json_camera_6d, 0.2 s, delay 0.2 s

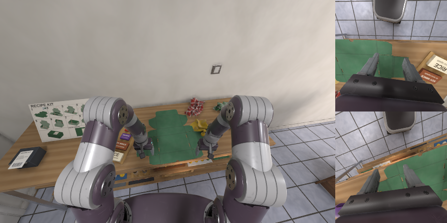R 215 253 738, -6 73 69, -100 -4 -5, 66. L -128 250 740, 6 72 69, -100 4 5, 66. Base. Camera 1680, 0 -72 -69
{"right": {"position": [0.215, 0.253, 0.738], "rotation": [0.007, 0.687, -0.726, -0.998, -0.039, -0.046], "gripper": 0.066}, "left": {"position": [-0.128, 0.250, 0.740], "rotation": [-0.004, 0.690, -0.724, -0.998, 0.044, 0.048], "gripper": 0.066}, "base": [0.000, 0.000, 0.000]}

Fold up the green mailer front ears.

{"right": {"position": [0.214, 0.253, 0.738], "rotation": [0.006, 0.688, -0.726, -0.998, -0.039, -0.046], "gripper": 0.066}, "left": {"position": [-0.129, 0.250, 0.739], "rotation": [-0.005, 0.690, -0.724, -0.998, 0.045, 0.049], "gripper": 0.066}, "base": [0.035, -0.074, 0.138]}
